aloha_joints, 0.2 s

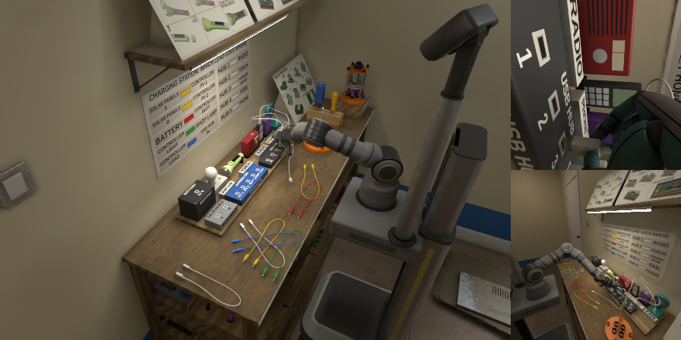R joints -21 65 -54 98 -10 -19 12, 579 -273 69, 11 -69 -72, 99 -1 16, 1, tips 12 29 91, 15 46 94, 5 38 52. Torso joints 572. Base. Camera -15 1107 1002, 38 -71 -60, -88 -47 0
[-0.361, 1.136, -0.946, 1.708, -0.169, -0.339, 0.215, 0.01, 0.012, 0.029, 0.091, 0.015, 0.046, 0.094, 0.005, 0.038, 0.052, 0.572, 0.000, 0.000, 0.000]

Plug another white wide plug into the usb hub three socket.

[-0.352, 1.143, -0.941, 1.696, -0.170, -0.337, 0.216, 0.00, 0.016, 0.043, 0.083, 0.019, 0.031, 0.083, 0.005, 0.038, 0.052, 0.572, 0.000, 0.000, 0.000]
